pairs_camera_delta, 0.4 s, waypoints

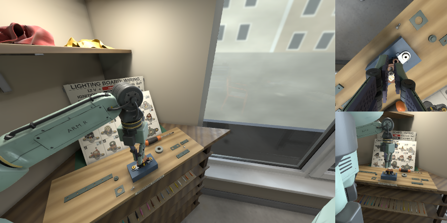R -112 172 428, 0 88 47, -99 -6 11, 8. Base. Camera 484, 0 -88 -47

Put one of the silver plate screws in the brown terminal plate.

position x=-9 y=+15 z=+5 rotation rx=+0.0 ry=+5.2 rz=+2.9 grip=-1 | base forward=+0 left=+0 turn_left=+0.0
